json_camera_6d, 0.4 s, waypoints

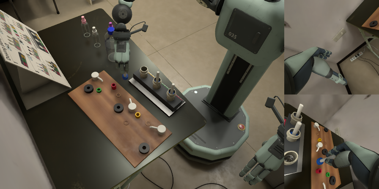R -66 -101 891, -3 56 83, -3 83 -56, 4, tips 13 31 105, 20 46 106, 5 49 105, -8 35 51. L 302 184 619, -1 56 83, 73 -57 39, 81, tips 13 10 103, 18 -89 104, 3 -89 105, -11 -90 102. Base. Camera 827, 1 -56 -83
{"right": {"position": [-0.066, -0.101, 0.891], "rotation": [0.999, 0.044, 0.010, -0.031, 0.828, -0.559], "gripper": 0.004, "thumb": [0.013, 0.031, 0.105], "index": [0.020, 0.046, 0.106], "middle": [0.005, 0.049, 0.105], "ring": [-0.008, 0.035, 0.051]}, "left": {"position": [0.302, 0.184, 0.619], "rotation": [-0.688, -0.607, 0.398, 0.726, -0.565, 0.392], "gripper": 0.081, "thumb": [0.013, 0.010, 0.103], "index": [0.018, -0.089, 0.104], "middle": [0.003, -0.089, 0.105], "ring": [-0.011, -0.090, 0.102]}, "base": [0.000, 0.000, 0.000]}

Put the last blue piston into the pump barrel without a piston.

{"right": {"position": [0.005, -0.146, 0.896], "rotation": [0.999, 0.038, -0.011, -0.038, 0.831, -0.555], "gripper": 0.000, "thumb": [0.013, 0.037, 0.103], "index": [0.020, 0.044, 0.105], "middle": [0.005, 0.048, 0.104], "ring": [-0.008, 0.034, 0.051]}, "left": {"position": [0.302, 0.184, 0.619], "rotation": [-0.688, -0.607, 0.398, 0.726, -0.565, 0.393], "gripper": 0.081, "thumb": [0.013, 0.010, 0.103], "index": [0.018, -0.089, 0.104], "middle": [0.003, -0.089, 0.105], "ring": [-0.011, -0.090, 0.102]}, "base": [0.000, 0.000, 0.000]}
